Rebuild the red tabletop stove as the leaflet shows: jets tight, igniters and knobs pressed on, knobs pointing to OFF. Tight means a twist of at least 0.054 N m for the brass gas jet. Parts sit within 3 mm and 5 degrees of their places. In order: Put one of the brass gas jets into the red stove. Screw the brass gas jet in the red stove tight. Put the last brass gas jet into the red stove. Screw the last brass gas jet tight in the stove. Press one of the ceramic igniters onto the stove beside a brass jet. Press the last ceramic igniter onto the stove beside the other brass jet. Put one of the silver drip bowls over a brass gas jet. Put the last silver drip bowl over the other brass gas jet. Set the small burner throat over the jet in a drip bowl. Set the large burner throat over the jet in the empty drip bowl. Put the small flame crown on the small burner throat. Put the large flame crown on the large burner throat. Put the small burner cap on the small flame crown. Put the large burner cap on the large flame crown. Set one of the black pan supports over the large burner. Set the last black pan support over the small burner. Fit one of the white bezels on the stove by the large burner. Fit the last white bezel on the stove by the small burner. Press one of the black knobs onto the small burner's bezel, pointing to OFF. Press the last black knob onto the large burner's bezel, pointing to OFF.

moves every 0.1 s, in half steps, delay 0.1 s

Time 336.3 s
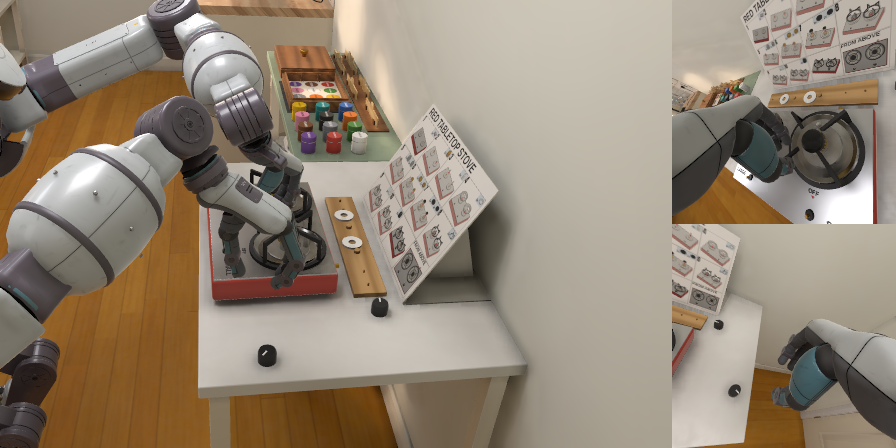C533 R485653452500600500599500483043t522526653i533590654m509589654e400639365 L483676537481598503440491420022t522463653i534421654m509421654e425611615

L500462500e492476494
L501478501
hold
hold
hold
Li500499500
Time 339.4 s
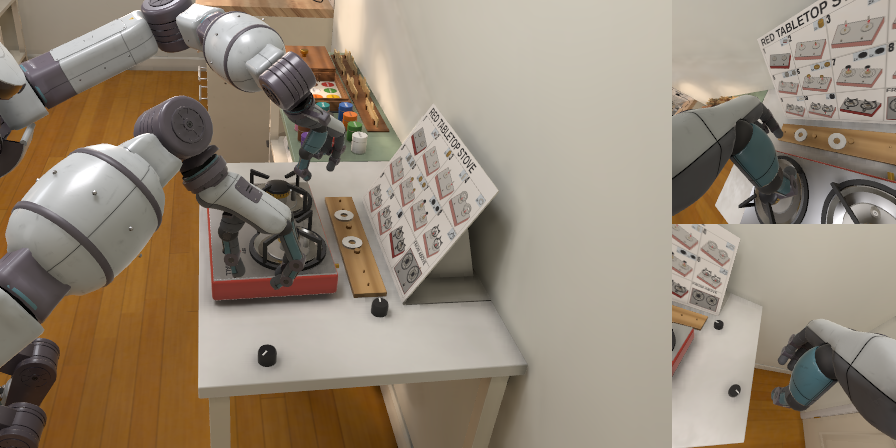C533 R485653452500600500599500483043t522526653i533590654m509589654e400639365 L508671568492600501438496422036t523479641i522400649m509445593e418613630

L552552567499502490500
L546566561500502492500t500499499i500499501
L542572554500502492500t501496499i500502502m500500498e498538524
L532578541499500493500t500500501i500500499m500500499e501538518
L522576526t500497501i501505497m500500498e503538514
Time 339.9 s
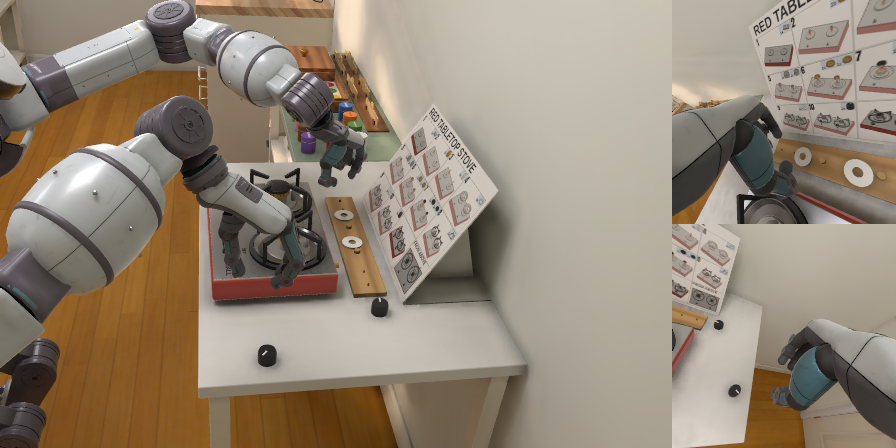C533 R485653452500600500599500483043t522526653i533590654m509589654e400639365 L521686584498600501437499423029t524475634i523406642m509445592e417622638

L511562511t500493500i501509496m500500496
L504540504500502497500t501488498i502513496
L500520500t500492498i501508498m500500496
L497508500t500505499i500495498m500500504
Lt500511501i499489500
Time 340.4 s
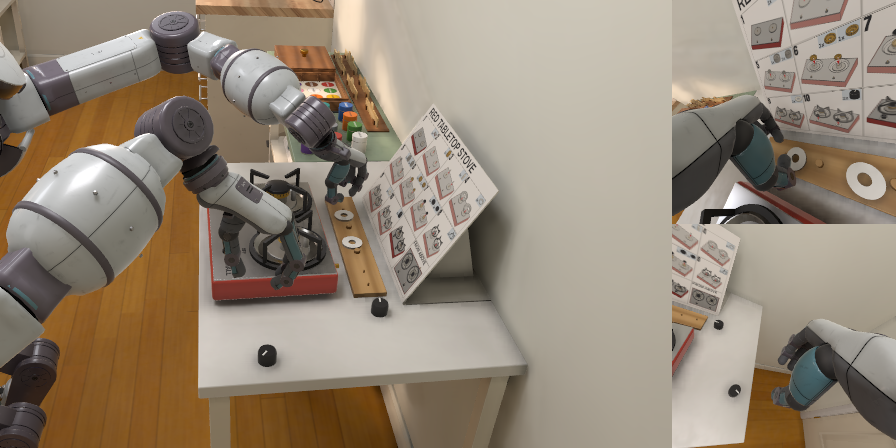C533 R485653452500600500599500483043t522526653i533590654m509589654e400639365 L523698587500600500436500423013t524465633i526418636m509445588e417629640

Lt500510501
hold
hold
hold
L501520499
L503538497
